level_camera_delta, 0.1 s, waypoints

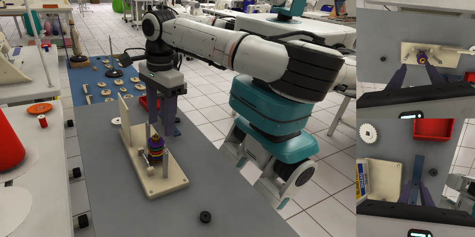R -22 485 738, 0 100 -1, 90 0 43, 27. L -36 349 511, 1 100 -1, -63 1 78, 64. Base. Camera 532, 2 54 84, 100 -4 0

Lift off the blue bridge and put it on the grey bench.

R499527500500500500473 L486511521501525500500 B500500500
